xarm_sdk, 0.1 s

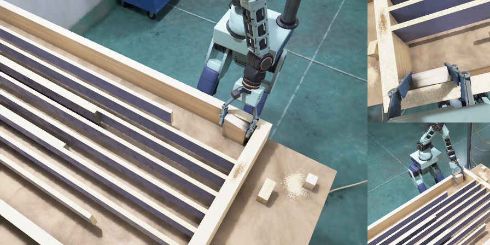R 380 152 95, 41 0 -91, 1 -100 0, 97. Camera 1056 359 1146, -47 -30 -83, -52 85 -2
arm.set_servo_cartesian([379.5, 151.9, 95.3, 179.9, -24.5, 0.4])
arm.set_gripper_position(598)

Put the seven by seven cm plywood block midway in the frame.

arm.set_servo_cartesian([380.6, 152.2, 106.8, 179.9, -24.5, 0.4])
